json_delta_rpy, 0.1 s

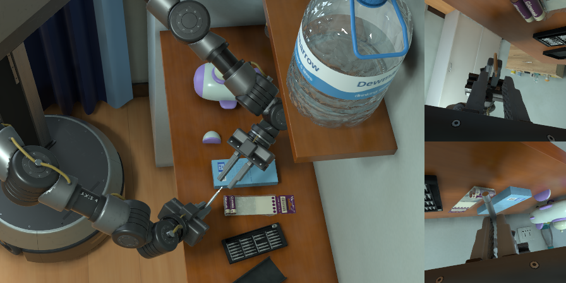R 700 -20 89, 4 81 -59, -100 5 0, 7. L 704 64 119, -5 -90 -44, 100 -5 0, 22. Camera 1043 -600 1691, -24 41 -88, 79 61 7

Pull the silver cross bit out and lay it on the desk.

{"right": {"grip": 0.00}, "left": {"position": {"x": 0.0, "y": -6.3, "z": -1.5}}}
